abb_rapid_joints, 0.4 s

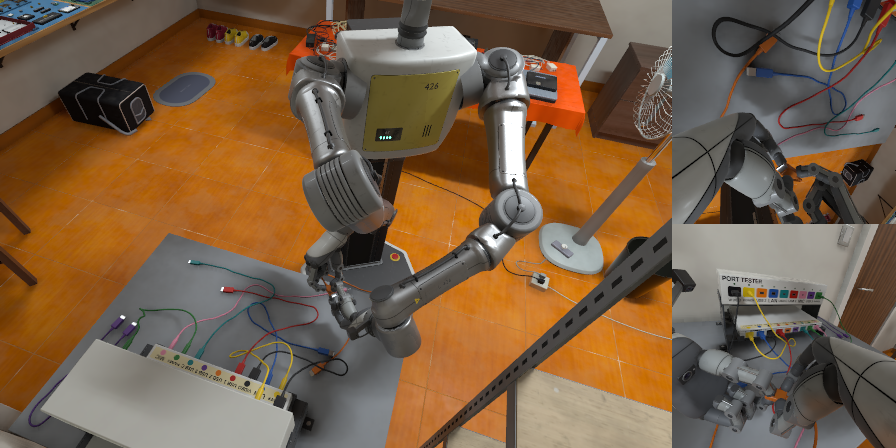R joints 98 25 -134 136 -127 92 44, 404 -252 107, 44 5 -90, 27 -96 8, 3, tips 17 37 122, 19 64 123, 7 49 68, -11 47 60. L joints 74 1 -79 60 128 -76 75, 414 -244 108, -95 -32 0, -5 15 99, 4, tips 17 -36 122, 19 -66 123, 7 -47 79, -11 -44 71. Torso joints 771. Base. Camera 879 -369 923, -63 17 -76, 21 98 4
T_ROB_R: MoveAbsJ [97.8,25.3,-134.2,136.4,-127.4,92.2,44.2], vmax, fine, tool0;
T_ROB_R: g_MoveTo 3.2;
T_ROB_R: Set_thumb [17.5,37.3,122.2];
T_ROB_R: Set_index [18.6,64.2,123.0];
T_ROB_R: Set_middle [7.2,49.2,67.7];
T_ROB_R: Set_ring [-10.9,46.6,60.3];
T_ROB_L: MoveAbsJ [73.7,1.0,-79.1,59.9,128.0,-76.1,74.6], vmax, fine, tool0;
T_ROB_L: g_MoveTo 3.9;
T_ROB_L: Set_thumb [17.3,-35.9,121.5];
T_ROB_L: Set_index [18.5,-65.6,122.6];
T_ROB_L: Set_middle [7.0,-46.6,79.3];
T_ROB_L: Set_ring [-10.9,-43.6,71.0];
Set_torso [770.6];
Set_base [0.0,0.0,0.0];

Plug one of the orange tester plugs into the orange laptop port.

T_ROB_R: g_MoveTo 0.0;
T_ROB_R: Set_thumb [16.5,46.3,119.2];
T_ROB_R: Set_index [19.8,56.2,119.1];
T_ROB_R: Set_middle [7.2,49.2,67.8];
T_ROB_L: MoveAbsJ [73.7,0.9,-79.0,59.7,128.0,-76.1,74.7], vmax, fine, tool0;
T_ROB_L: g_MoveTo 0.6;
T_ROB_L: Set_thumb [18.0,-38.5,122.1];
T_ROB_L: Set_index [19.2,-63.3,123.3];
T_ROB_L: Set_middle [7.1,-46.8,79.1];
T_ROB_L: Set_ring [-10.9,-43.8,70.8];
